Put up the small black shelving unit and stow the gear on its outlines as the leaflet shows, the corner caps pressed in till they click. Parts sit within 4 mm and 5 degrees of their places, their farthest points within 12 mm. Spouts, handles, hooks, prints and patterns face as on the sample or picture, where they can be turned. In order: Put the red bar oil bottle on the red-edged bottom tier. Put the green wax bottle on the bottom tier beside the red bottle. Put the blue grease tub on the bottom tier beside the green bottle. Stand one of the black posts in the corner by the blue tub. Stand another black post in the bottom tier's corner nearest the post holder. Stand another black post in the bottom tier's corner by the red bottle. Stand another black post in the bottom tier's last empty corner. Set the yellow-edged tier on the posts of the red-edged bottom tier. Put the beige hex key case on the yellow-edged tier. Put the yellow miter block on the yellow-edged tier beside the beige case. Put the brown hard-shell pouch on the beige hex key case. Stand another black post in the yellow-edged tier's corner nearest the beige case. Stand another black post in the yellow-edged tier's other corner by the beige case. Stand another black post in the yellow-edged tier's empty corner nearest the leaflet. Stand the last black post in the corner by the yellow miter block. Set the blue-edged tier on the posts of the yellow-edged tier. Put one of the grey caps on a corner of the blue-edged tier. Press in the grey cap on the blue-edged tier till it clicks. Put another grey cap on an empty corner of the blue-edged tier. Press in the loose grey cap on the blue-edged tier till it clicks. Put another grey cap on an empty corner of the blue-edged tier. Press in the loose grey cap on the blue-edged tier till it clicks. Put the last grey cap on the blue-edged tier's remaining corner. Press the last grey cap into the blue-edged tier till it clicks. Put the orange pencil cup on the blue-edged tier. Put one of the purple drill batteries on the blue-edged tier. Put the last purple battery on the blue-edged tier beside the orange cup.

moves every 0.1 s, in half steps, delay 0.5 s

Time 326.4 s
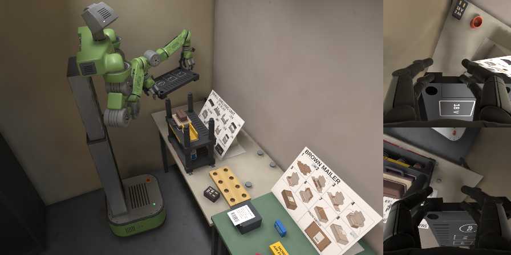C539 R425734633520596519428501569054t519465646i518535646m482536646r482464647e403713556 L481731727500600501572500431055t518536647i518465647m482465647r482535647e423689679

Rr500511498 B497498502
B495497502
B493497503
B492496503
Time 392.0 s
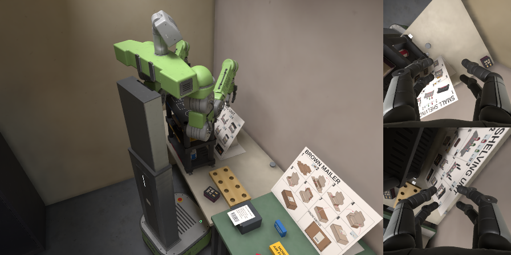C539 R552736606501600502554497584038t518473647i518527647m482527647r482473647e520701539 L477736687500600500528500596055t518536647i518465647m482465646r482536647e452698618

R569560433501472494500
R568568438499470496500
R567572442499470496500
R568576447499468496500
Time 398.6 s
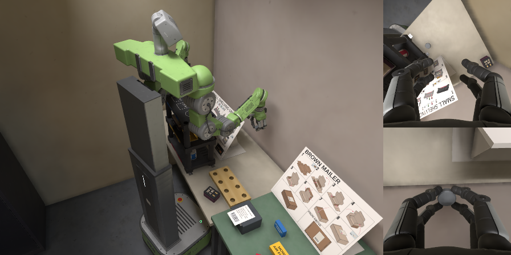C539 R596767585510599508460497591016t519484646i518516646m482516646r482483646e534723529 L477736687500600500528500596055t518536647i518465647m482465646r482536647e453698618

R486414571
R486414571
R486414571e514424561
R488414570e514424561
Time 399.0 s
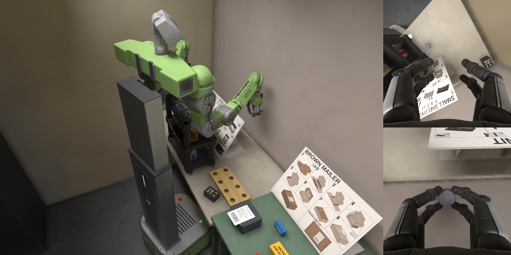C539 R591749600509599508460497591016t519484646i518516646m482516646r482483646e536713539 L477736687500600500528500596055t518536647i518465647m482465646r482536647e453698618

R489414569
R488418567
R489432553
R491450536502502499500
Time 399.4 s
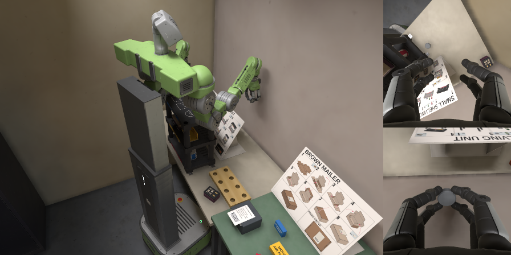C539 R588732615509599507460497591016t519484646i518516646m482516646r482483646e539698551 L477736687500600500528500596055t518536647i518465647m482465646r482536647e452698618

R496472517
hold
hold
hold
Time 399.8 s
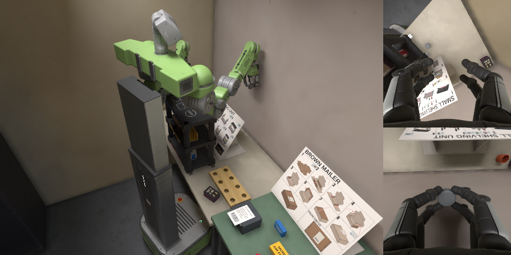C539 R586715630509599507460497591016t519484646i518516646m482516646r482483646e541680563 L477736687500600500528500596055t518536647i518465647m482465646r482536647e452698618

hold
Rt499508497i501488495m501487495r501512496
R499500496
R499500493i501488495m501487495r501512496
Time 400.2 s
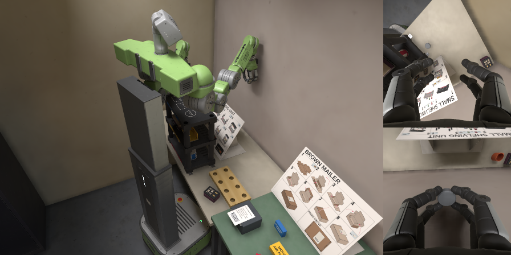C539 R586710634509599507460497592016t519484646i518516646m482516646r482483646e542673567 L477736687500600500528500596055t518536647i518465647m482465646r482536647e452698618

Ri501488495m501487495r501512496
Ri501488496m501487495r501512496
Ri501488496m501487495r501512496
Ri501488496m501487495r501512496
Ri501488495m501487495r501512496 B499501498
Ri501488495m501487495r501512496 B495506492
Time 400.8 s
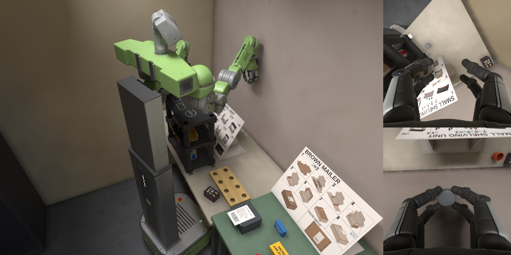C539 R586710634509599508460497592016t519484646i518515646m482516646r482483646e541673566 L477736687500600500528500596055t518536647i518465647m482465646r482536647e452698618

Ri501488495m501487495r501512496 B488512484
Ri501488496m501487495r501512496 B481520474
Ri501488496m501487495r501512496 B475526466
Ri501488496m501487495r501512496 B470532458
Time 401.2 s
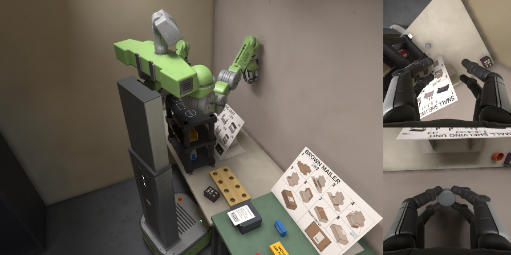C539 R586710634509599508460497592016t519484646i518516646m482516646r482483646e542673566 L477736687500600500528500596055t518536647i518465647m482465646r482536647e452698618

Ri501488495m501487495r501512496 B465537452
Ri501488495m501487495r501512496 B461543445
Ri501488495m501487495r501512496 B457548439
Ri501488495m501487495r501512496 B455551435
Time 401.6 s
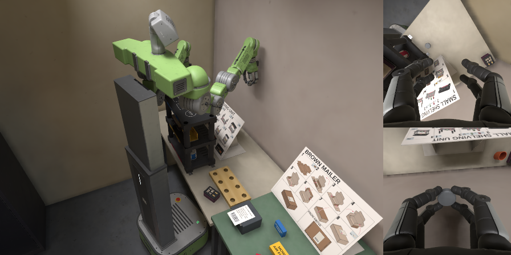C539 R585711627509599507465496594016t519484646i518515646m482516646r482483646e537674563 L479736686500600500533500594055t518536647i518465647m482465646r482536647e450698618

Ri501488496m501487495r501512496 B453553432
Ri501488496m501487495r501512496 B452554431
Ri501488496m501487495r501512496 B451555430
Ri501488495m501487495r501512496 B451556429
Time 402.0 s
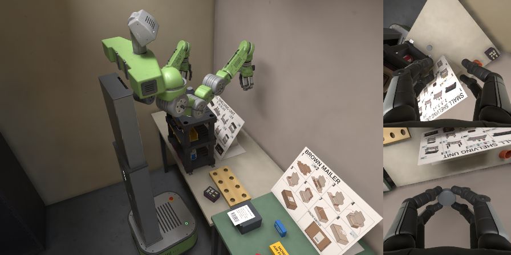C539 R575710611510599506479496598016t519484646i518515646m482516646r482483646e521673555 L479736684500600500547500589055t518536647i518465647m482465646r482536647e442698621

Ri502488495m502487495r502512496 B453554431
Ri502488495m502487495r502512496 B454552434
Ri502488495m502487495r502512496 B456549437
Ri502488496m502487495r502512496 B460545442
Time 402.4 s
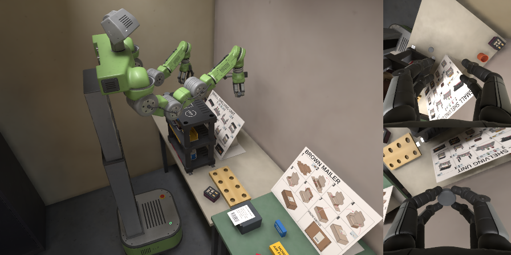C539 R560710591511599504498496600016t519484646i518516646m482516646r482483646e497673547 L480736682500600500563500578055t518536647i518465647m482465646r482536647e432698627

Ri502488496m502487495r502512496 B464540448
Ri502488496m502487495r502512496 B468534456
Ri502488495m502487495r502512496 B473528463
Ri502488495m502487495r502512496 B479522470
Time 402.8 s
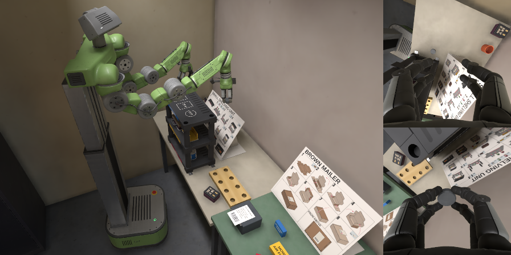C539 R542710575512599501518497598016t519484646i518515646m482516646r482483646e471673543 L481736679500600500577500564055t518536647i518465647m482465646r482536647e424698635

Ri502488495m502487495r502512496 B485515479
Ri502488495m502487495r502512496 B492509488
Ri502488496m502487495r502512496
Ri502488496m502487495r502512496
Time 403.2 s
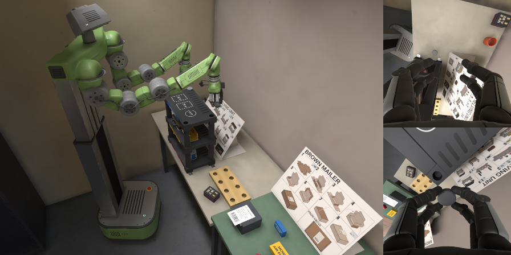C539 R527710566512599500532497595016t519484646i518516646m482516646r482483646e451673544 L481736678500600500585500553055t518536647i518465647m482465646r482536647e418698642

Ri502488496m502487495r502512496
Ri502488495m502487495r502512496
Ri502488495m502487495r502512496
Ri502488495m502487495r502512496
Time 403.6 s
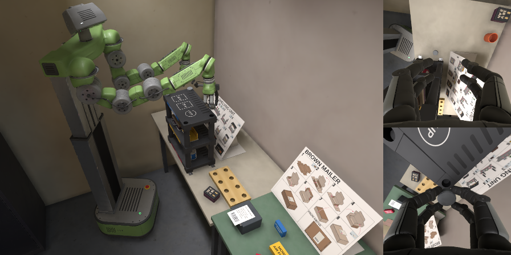C539 R521710562512599499537497593016t519484646i518515646m482516646r482483646e442673545 L482736677500600500588500548055t518536647i518465647m482465646r482536647e416698645

Ri502488495m502487495r502512496
Ri502488496m502487495r502512496
Ri502488496m502487495r502512496
R499500496i502488496m502487495r502512496
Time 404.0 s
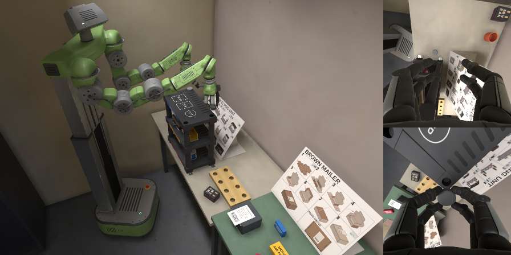C539 R522711562512599499537496593016t519484646i518515646m482516646r482483646e442673546 L483736676500600500588500548055t518536647i518465647m482465646r482536647e416698645

R497500497i502488495m502487495r502512496
R494514499i502488495m502487495r502512496
R491530502i502488495m502487495r502512496
R492540499i502488496m502487495r502512496
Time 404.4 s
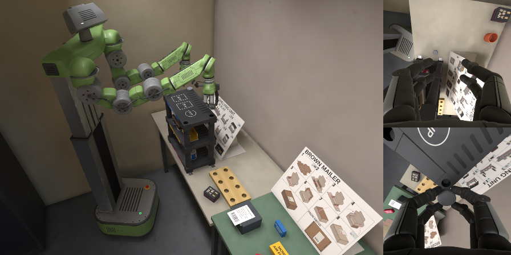C539 R521710562512599499537497593016t519484646i518515646m482516646r482483646e442673546 L482736677500600500588500548055t518536647i518465647m482465646r482536647e416698645

R496538495i502488496m502487495r502512496
R496530493i502488496m502487495r502512496
R498520494i502488495m502487495r502512496
R496508495i502488495m502487495r502512496
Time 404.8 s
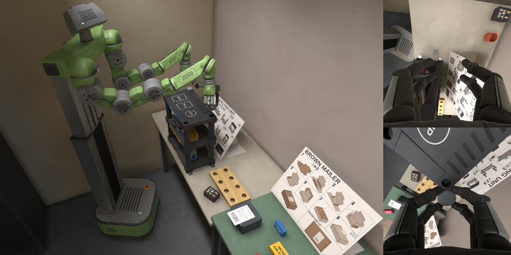C539 R521713562512599499537497593016t519484646i518515646m482516646r482483646e442674546 L482736676500600500588500548055t518536647i518465647m482465646r482536647e416698645

R495504497i502488495m502487495r502512496
R496500498i502488495m502487495r502512496
Ri502488496m502487495r502512496
Ri502488496m502487495r502512496
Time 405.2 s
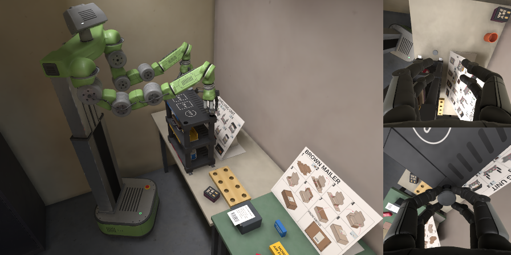C539 R521720562512599499537497593016t519484646i518516646m482516646r482483646e441680545 L482736676500600500588500548055t518536647i518465647m482465646r482536647e416698645

Ri502488496m502487495r502512496
Ri502488495m502487495r502512496
R494504499i502488495m502487495r502512496
R493508504i502488495m502487495r502512496
R493512504500500497500i502488495m502487495r502512495
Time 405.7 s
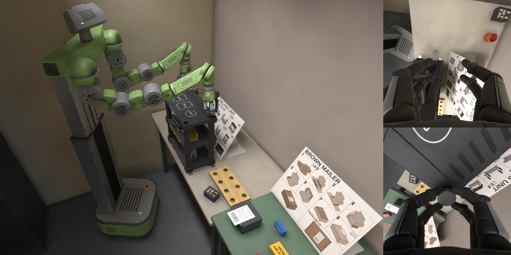C539 R521721562512599499537497593016t519484646i518515646m482516646r482483646e441681545 L482736676500600500588500548055t518536647i518465647m482465646r482536647e416698645

R496510501i502488495m502487495r502512495
R496514498500500500500i502488496m502487495r502512496
R497512497t499507498i502490497m502490496r502510497
R497508497t500503499i501496499m501496499r501504499
Rt500499500i500500499m500501500r500499500
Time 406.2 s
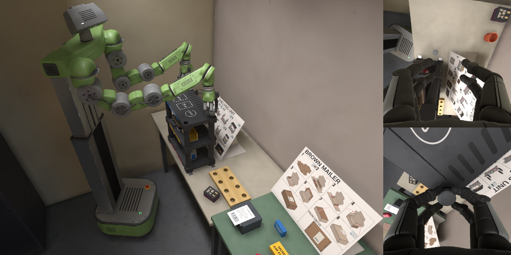C539 R520722562512599499537497593016t519484646i518515646m482516646r482483646e441682546 L482736676500600500588500548055t518536647i518465647m482465646r482536647e416698645

Rt500498500i500501500m500501500
Rt500498500i500501500m500501500r500498500
Rt500497501i500502500m500502500r500498500
Rt500493501i500506500m500506500r500495500
